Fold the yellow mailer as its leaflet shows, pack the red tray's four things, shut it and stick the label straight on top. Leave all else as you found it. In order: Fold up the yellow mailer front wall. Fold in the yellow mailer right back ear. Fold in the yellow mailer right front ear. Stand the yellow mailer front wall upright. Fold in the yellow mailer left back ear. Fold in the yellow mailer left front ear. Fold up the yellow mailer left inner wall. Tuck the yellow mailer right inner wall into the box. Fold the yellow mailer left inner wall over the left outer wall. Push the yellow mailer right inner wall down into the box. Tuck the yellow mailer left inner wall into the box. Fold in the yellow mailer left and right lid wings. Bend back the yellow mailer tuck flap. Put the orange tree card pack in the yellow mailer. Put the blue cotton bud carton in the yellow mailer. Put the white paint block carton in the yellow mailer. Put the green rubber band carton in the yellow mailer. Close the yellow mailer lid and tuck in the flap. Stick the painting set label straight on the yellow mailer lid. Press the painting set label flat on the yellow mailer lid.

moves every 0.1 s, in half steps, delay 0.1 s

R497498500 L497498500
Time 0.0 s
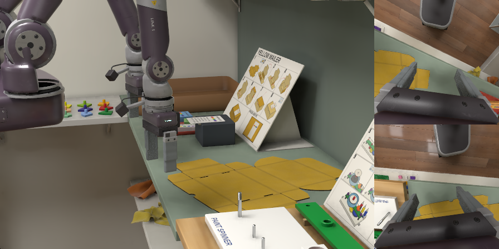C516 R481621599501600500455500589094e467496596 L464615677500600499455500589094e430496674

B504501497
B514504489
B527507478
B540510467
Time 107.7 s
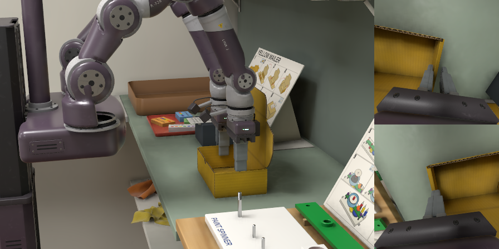C516 R530633622501600500481500598000e495516614 L521639673499600505481495598020e485523679

L499516504
L499518504500500500500
L498516506
L498512506
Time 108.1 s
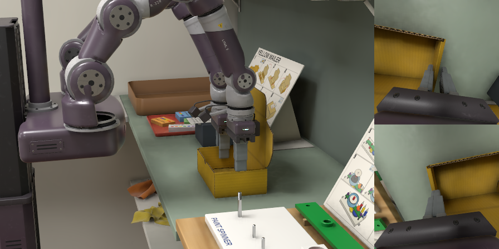C516 R530633622501600500481500598000e495516614 L521641673499600505481495598020e486525679

hold
hold
hold
hold
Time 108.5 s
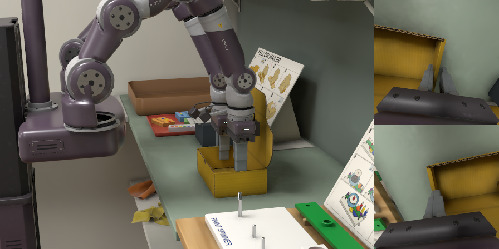C516 R530633622501600500481500598000e495516614 L521642673499600505481495598020e486525679

L499502502506500502500
L500496497510500503500
L500480497509500502500
L501466498503500500500
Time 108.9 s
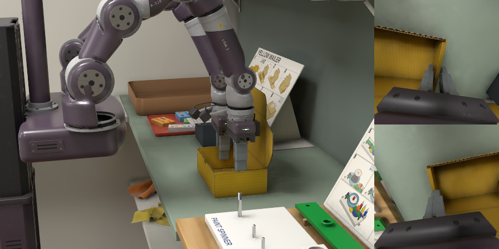C516 R530633622501600500481500598000e495516614 L521641672498600509481491598020e486526678

L500474497488500498500
R496516502 L501490496474500497500
R496506502 L500498497468500495500
R497492500502500501500 L500498497467500493497
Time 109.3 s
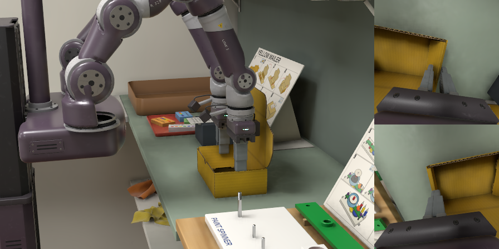C516 R530633622501600500481500598000e495516614 L521637671500600498481502598020e484522680

R495480509504500501500 L500498497467500493500
R489472522509500502500 L499498494469500493496
R481482552525500505500 L500498497481500495500
R475500578542500508500 L497498500491500498500
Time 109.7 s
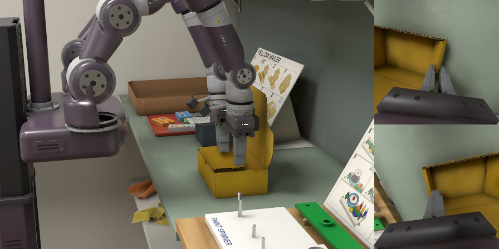C516 R529629625499600504481495598000e493514614 L522637670504597476482524595014e484521688

R477518585554500510500
R484530577556500510500
R488536568555500509500
R488536565555500509500
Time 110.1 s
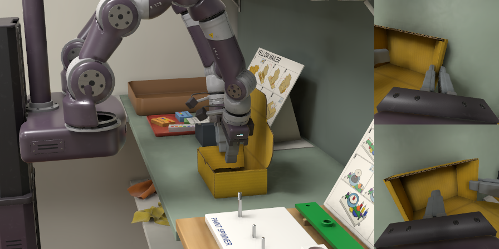C516 R525634642492592539483460590000e496519613 L522637670504597474482526595014e484521689

R488536565551500508500
R488536562545502505500
R488536560540502504500
R487534554535502505500
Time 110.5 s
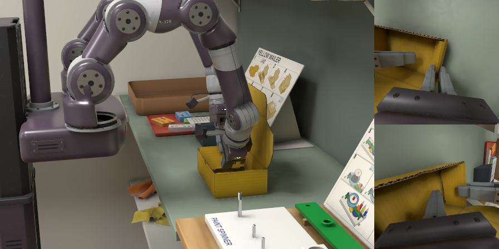C516 R522642655487574566486433573000e503534612 L522637670504597474482526595014e484521689

R491522534522502502500
hold
R497500500503500500500
hold
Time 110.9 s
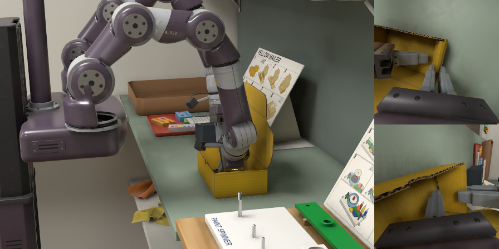C516 R521646661486565575488424564000e506543613 L522637670504597474482526595014e484521689

hold
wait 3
L496498502
hold
L496498502
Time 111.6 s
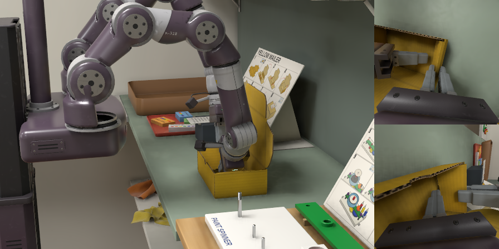C516 R521646661485564575488424563000e506544613 L521637670504597474482526595014e484521689

hold
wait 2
R495500522
R492502542
R489504548
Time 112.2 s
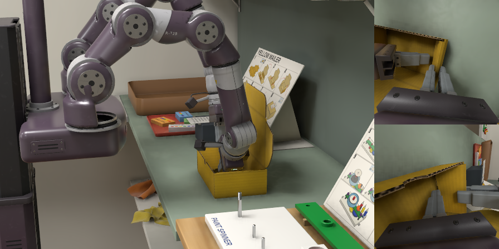C516 R521646664485564575488423563000e506544614 L521637670504597474482526595014e484521689

R490504541
R493508525
R496514512
R496512505
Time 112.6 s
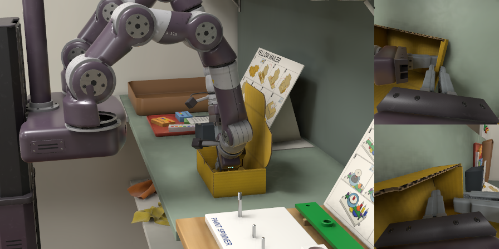C516 R519647670485565575488424563000e505545619 L521637671504597475482526595014e484521689

R496510505
hold
hold
L499498494498500499507
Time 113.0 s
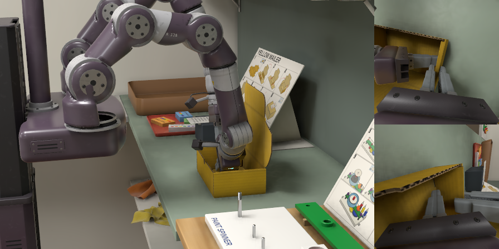C516 R519648670485564575488423563000e505546619 L521637671504597475482525595014e484521689

hold
hold
hold
L500492503502500501500
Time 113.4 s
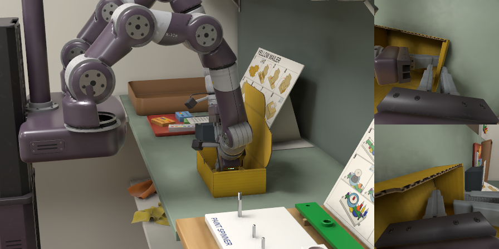C516 R519648670485564576488423563000e505546620 L521637670505597475482525595022e484521689

L499478504510500503500
L496472505517500504500
L497472503520500504500
L497480503519500502500
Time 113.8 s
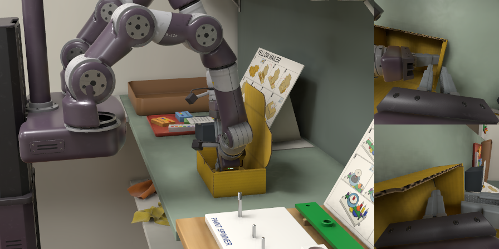C516 R519648670485564576488423563000e505546620 L521633671503599483482517597021e482518687

hold
hold
L499498502
L499498502500500500479
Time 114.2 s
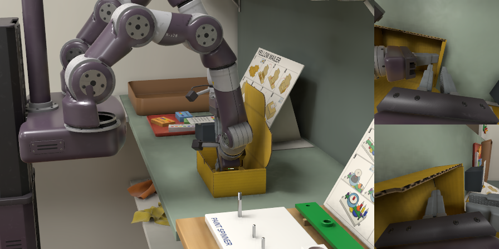C516 R519648670485564576488423563000e505546620 L521631671502599490481511598021e481517684

hold
hold
hold
L500502500506500502500
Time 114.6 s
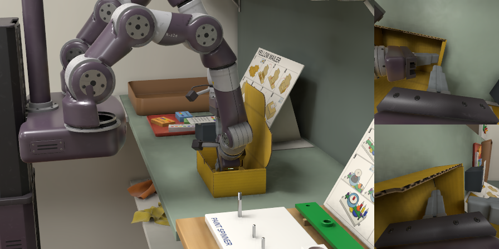C516 R519648670485564576488423563000e505546620 L521631671502599490481510598000e481516684

L500504497517500504500
L501510496519500502500
L501514498
L499518502
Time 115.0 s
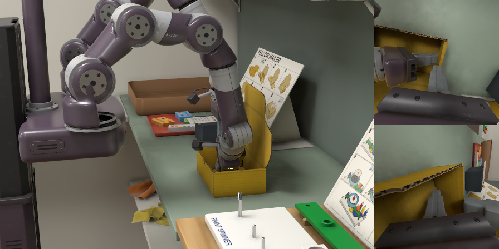C516 R519648670485564576488423563000e505546620 L521632670500600499481501598000e481518681

L499520502500500500500
L497522503
L497520503
hold
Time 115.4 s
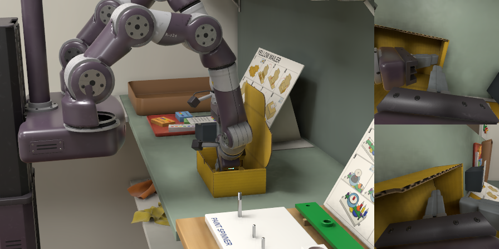C516 R519648670486564576487423563000e506546620 L521634670500600500481500598000e483520680

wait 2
R498500499
R500492490
R506478461493500499500
R514464429487500497500
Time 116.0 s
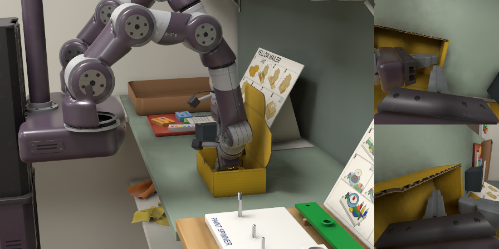C516 R519647670486564575488423563000e505546619 L521634670500600500481500598000e483520680

R518452409470502496500e485416462 Le506510499
R517444403451502494500
R517440403441500490500
R516436405436498489500 L497514503
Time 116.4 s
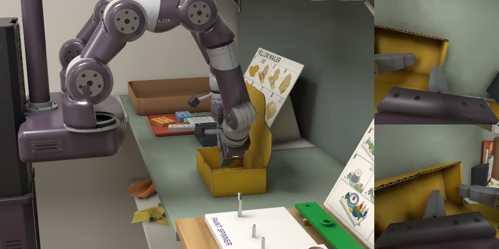C516 R522638652489578561486438577000e502530612 L521634670500600500481500598000e482520680

R518436409442492486500 L496486505500504500500
R516440417451484484500 L495458506500512497500
R512448432465468479500 L493440512499530492500
R506454445481452476510 L489442517499550486510
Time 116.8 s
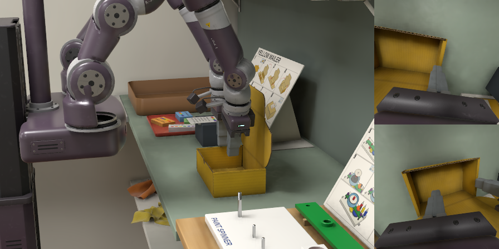C516 R526625634496596527477473594000e491512611 L521630671501600500485500599000e480517681

R505458453489442476509 L489446522501564483509
R505460455493442477504 L493450525501566483505
R507462457495440475500 L493452525501568483500
R507462457496440476508 L493454525501566483511
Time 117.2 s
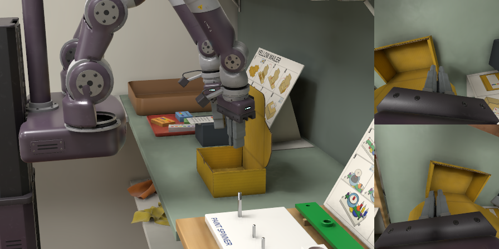C516 R528616623506598518441488580013e483505607 L519618675512599497526500597010e470507685

R508462458495440478500 L495454525503568484500
R512462463493442477506 L502456523504566485507
R519466474492442478500 L518460520509568486500
R530470486491440480505 L534466515513568487504
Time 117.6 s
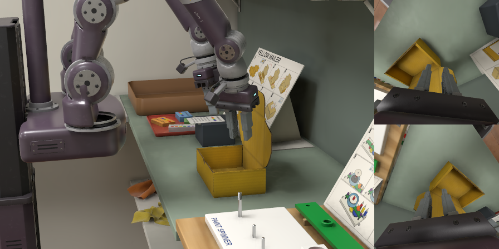C516 R530609615514597520412503548027e476501602 L519609680521597490567493574028e461501690

R544474497487440481500 L552472512517566488500
R552480506485442483500 L559480510519562490503
R554488513487446484500 L553496505516548493500
R549498516490454487504 L540516502511534493500
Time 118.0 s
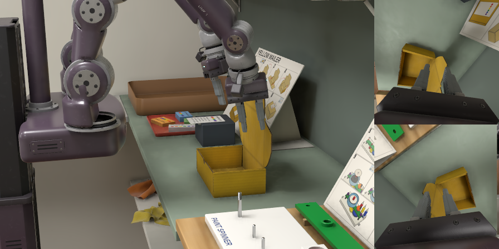C516 R539603614519596519402518506032e476501602 L529603682525596490592480533035e463501692

R534524515494472492500 L525534497505516497500
R520548514497488495500 L515540497
R508540509 L505528497
L501512498500500497500
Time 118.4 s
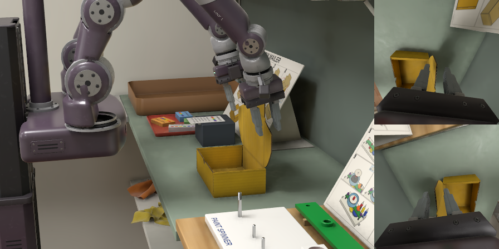C516 R547608617520596518404523482036e484506603 L536609682525596491596477517035e470506691

hold
hold
hold
L499498502
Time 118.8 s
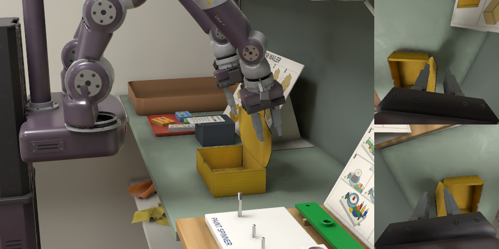C516 R547610617521596518405524482036e485507604 L536611682526596491596476517035e471507691

R500500500
L499496502
hold
hold
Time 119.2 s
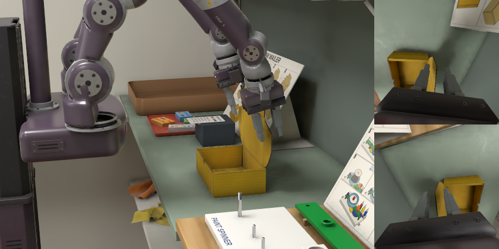C516 R548610617521596518405524482036e485507604 L536610682526596491596476517035e471507691

hold
hold
R487500497 L484500497
R475500495500500500473 L468502495500498500474
R468500495 L462502492
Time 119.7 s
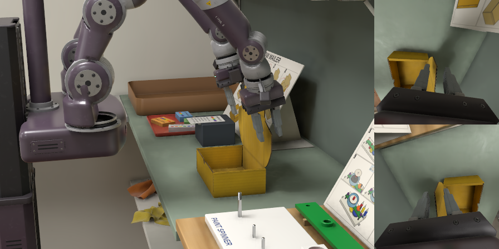C516 R547610617521596518405524482036e484507603 L536610682526596491596476517035e470507691

R470500496500500500476 L467502493500500500486
R481500498 L481502498
R492502501502506501500 L493502499497494500500
R489504501509534502500 L488504496491464498500
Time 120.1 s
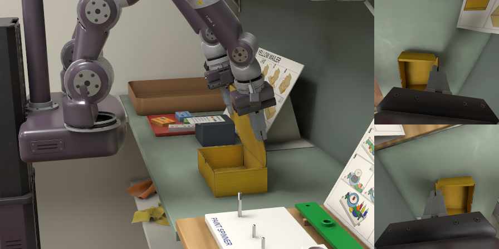C516 R542610616521596518405524482002e481505603 L529611681526596491595476518002e467505690

R476504501516568503500 L479504491483432496500
R468502505520586504500 L471504484478416495500
R467504509522588505500 L472504480478412495500
R470506514522584505500 L479504478478416495500
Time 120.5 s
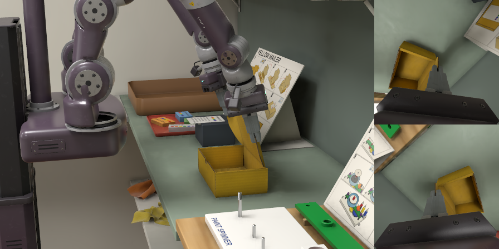C516 R538611616527595518406523523002e478504603 L526612679531595493580478556002e465503689

R476504517519580505500 L486504476480420496500
R481502520519582508500 L489504473480418496500
R484500523519584508500 L491502470478416498500e474522481
R488500521515568507500e513488516 L496500476483432496500e481520485
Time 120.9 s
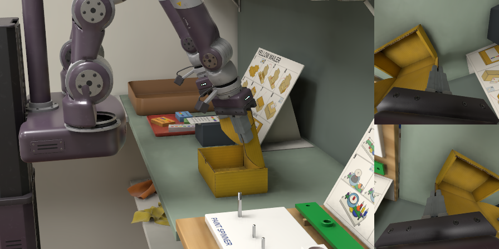C516 R533612619534593513436513576002e475501606 L523613675535594500532488594002e462504685

R492498516511544506500e505498509 L499498486490458497500e492512491
R496498512507528504500 L500498490494472498500
R497496510505524504500 L502498491494476498500
R497496510505524504500 L501498493494478498500
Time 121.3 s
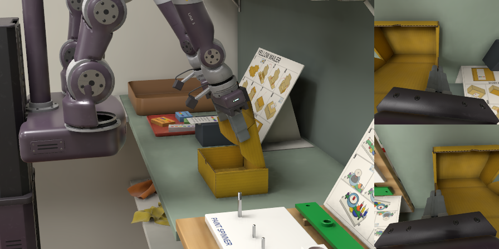C516 R532613622535593509468503595002e477500609 L523613671534594505496497600002e460506682

R496496512503524503500e506494512 L502498494494478498500e498504499
R494498513503524503500 L501498496496476499500
R496498517506536505500 L504498493493464499500
R498500522511556509500 L509496486490446502500
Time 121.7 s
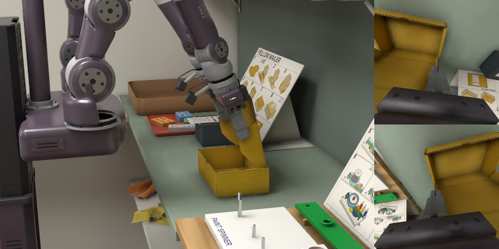C516 R532612623534594505484500599002e478499611 L523613669533594506479501598002e460507681

R500496516508540509500 L510494490492458504500
R500498500499494507500 L505496504500504503500
R502496488493458505500 L499498514507542504500
R501496483492446504500 L496496517509556505500
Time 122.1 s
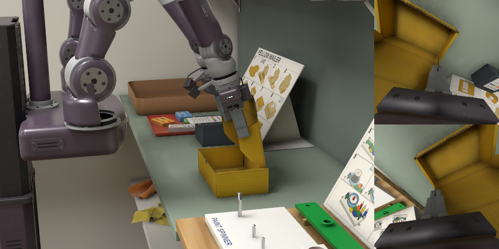C516 R533612626530595502504496600002e478499613 L525612668528596508459504591002e462508680

R504496483491442505500 L499496520509558505500
R508494484491442505500 L504496521508556506500
R511494486491442505500 L506496521508556506500
R511494486492444506500 L506496521508556506500
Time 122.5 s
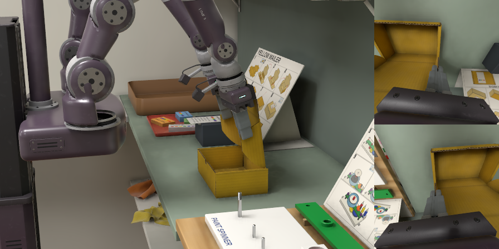C516 R534611622525596508464502593002e480499609 L525612672525597501500499600002e463507684

R509496489493456505528 L503496515506544505528
R502496494497476503500 L501496508503522503500
hold
hold
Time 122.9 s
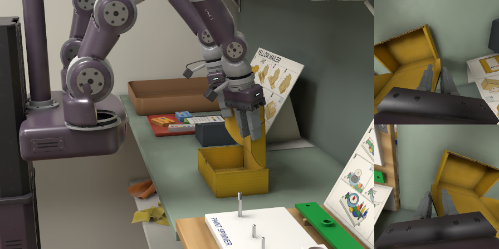C516 R536611620519598511438504578030e483500607 L526611675521598497530497595030e465507686

R493474496501498493500 L486478501504504493500
R485430490501490483500 L469444503505512484500
R486394489499484479500 L441448496504510483500
R497384495496484486500 L410496484502498491500
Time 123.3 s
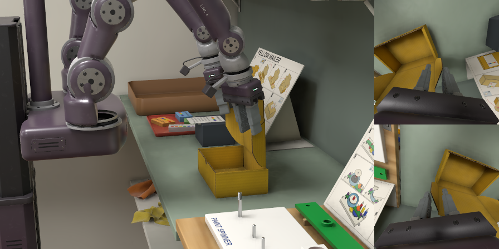C516 R536605619524596512435507576030e476496606 L524607675526596498533493594030e458503687

R510408513488470493500 L415550477498476509500
R517448537478446492500 L451584478493448525500
R518478554470426489503 L484598482490432531503
R513490560466418485500 L496602486489432530500
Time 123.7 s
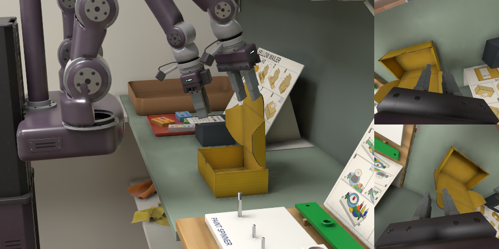C516 R535586621530595511420519558030e464491605 L508613671523597501517495598030e454503684

R507492558469420485503 L498598490491450521500
R503494557470424486500 L498596496494474511500
R506512546476440488500 L498572499497492503467
R516538528488466493500 L500534500
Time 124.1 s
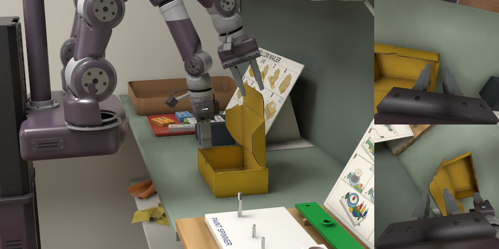C516 R538584633535594507406535499036e464492610 L508634669506600502482500598033e471517679

R518544512497488497500
hold
R500506500501500498503 L500502500
L497506500
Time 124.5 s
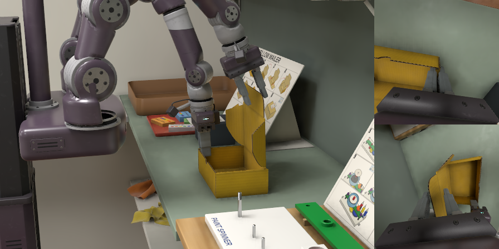C516 R541592637536593507409537482036e470495613 L509638669506600501481500598008e473520678

hold
L497508500
hold
hold
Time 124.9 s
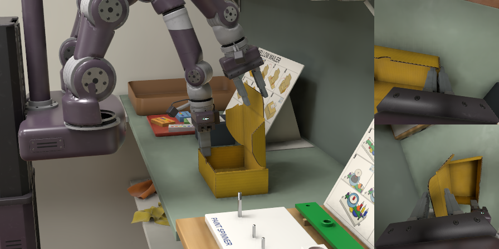C516 R541591637537593507409538482039e470494613 L509638669506600501481500598008e473520678

hold
hold
hold
R488498496499502504500 L497508500501500498508
R478500489498502509497
